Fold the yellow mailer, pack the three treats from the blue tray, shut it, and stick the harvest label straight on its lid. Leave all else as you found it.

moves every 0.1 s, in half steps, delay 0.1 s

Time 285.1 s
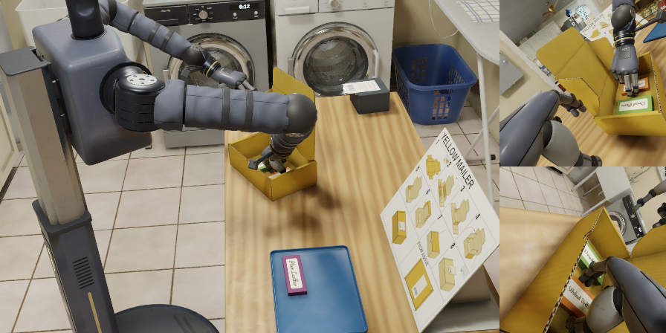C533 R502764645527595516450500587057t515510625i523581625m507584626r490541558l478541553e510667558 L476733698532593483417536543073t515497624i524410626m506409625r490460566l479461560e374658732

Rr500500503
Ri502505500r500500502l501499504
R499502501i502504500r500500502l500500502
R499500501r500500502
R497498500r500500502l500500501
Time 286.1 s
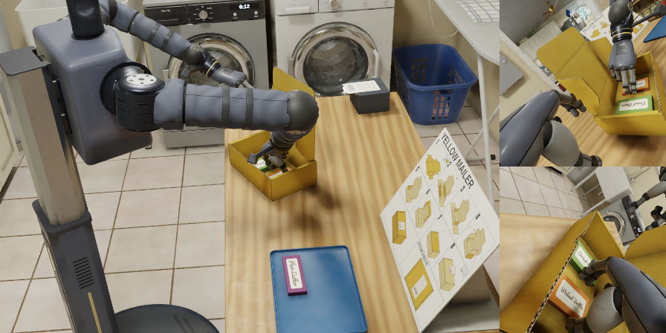C533 R502758645527595515450500587061t515510625i524586625m507584626r490540565l479539560e510663556 L476733698532593483417536543073t515497624i524410626m506409625r490460566l479461560e374658732

R500476500
hold
hold
R500468500t500496500i500503500m500503500
R500440497501500501500
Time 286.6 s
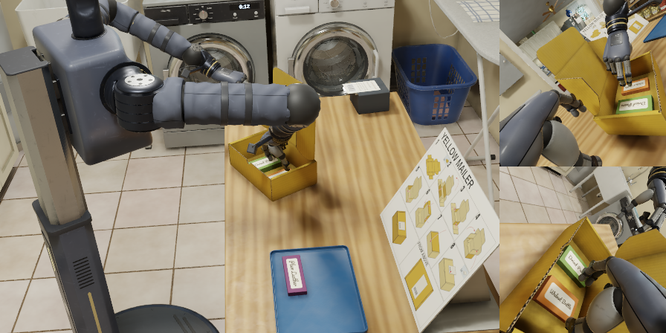C533 R502752645527595515450500587060t515510625i524584625m507584626r490540565l479539560e511659554 L476733699532593483417536543073t515497624i524410626m506409625r490460566l479461560e374658732

R498450480510498499500t500497500
R495476459519496497500
R495486437526496499500
R495486425530496500500
R494488412531496499500
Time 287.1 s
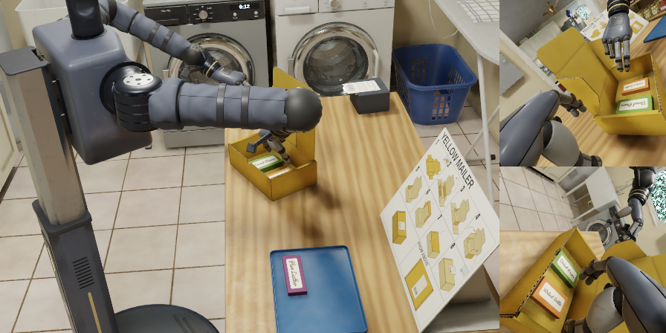C533 R501742638528592527448490585066t515506625i524587625m507587626r490540565l479539560e510656539 L476733699532593482417536543073t515497624i524410626m506409625r490460566l479461560e374658732

R496490402531494499500
R501496398529494496500e473462428
R505504400524492494500e465490419
R503510398519486494500e462502421
R505508397513482491500e458500428
